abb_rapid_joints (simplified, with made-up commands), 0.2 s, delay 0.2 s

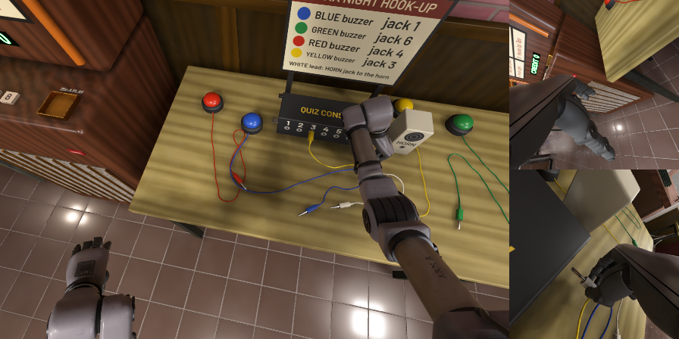R joints 35 17 49 -8 -100 95, 496 -490 58, -11 29 -95, -38 -90 -23, 10, tips 16 34 124, 22 60 125, 5 59 125, -12 43 55, -28 40 51. L joints -28 15 133 -11 -67 1, 330 377 131, 4 40 -92, -100 7 -2, 96, tips 15 12 123, 26 -105 124, 5 -106 125, -16 -106 122, -40 -102 103. Torso joints 617. Base. Camera 217 -14 819, 39 -9 -92, -24 -97 0
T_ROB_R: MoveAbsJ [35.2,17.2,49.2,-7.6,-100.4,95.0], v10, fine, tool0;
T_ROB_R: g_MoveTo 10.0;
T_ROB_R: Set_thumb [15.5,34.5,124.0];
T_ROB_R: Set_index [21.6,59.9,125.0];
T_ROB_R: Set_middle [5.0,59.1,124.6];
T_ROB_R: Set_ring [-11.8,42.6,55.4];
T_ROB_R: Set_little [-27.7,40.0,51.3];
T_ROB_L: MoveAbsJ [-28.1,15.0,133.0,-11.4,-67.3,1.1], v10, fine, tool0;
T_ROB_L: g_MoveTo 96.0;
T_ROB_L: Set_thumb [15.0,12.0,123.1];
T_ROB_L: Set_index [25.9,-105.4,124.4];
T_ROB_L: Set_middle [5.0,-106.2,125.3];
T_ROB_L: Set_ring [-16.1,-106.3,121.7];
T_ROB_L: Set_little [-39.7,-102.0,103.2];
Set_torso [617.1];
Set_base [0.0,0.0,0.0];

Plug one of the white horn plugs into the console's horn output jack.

T_ROB_R: MoveAbsJ [36.5,17.2,46.9,-8.3,-97.8,94.1], v50, fine, tool0;
T_ROB_R: g_MoveTo 0.0;
T_ROB_R: Set_thumb [19.1,61.6,112.6];
T_ROB_R: Set_index [20.6,45.3,119.4];
T_ROB_R: Set_middle [5.0,47.2,118.5];
T_ROB_R: Set_ring [-11.6,42.3,55.8];
T_ROB_R: Set_little [-27.5,40.1,51.2];
T_ROB_L: MoveAbsJ [-28.0,15.0,133.0,-11.4,-67.3,1.0], v10, fine, tool0;
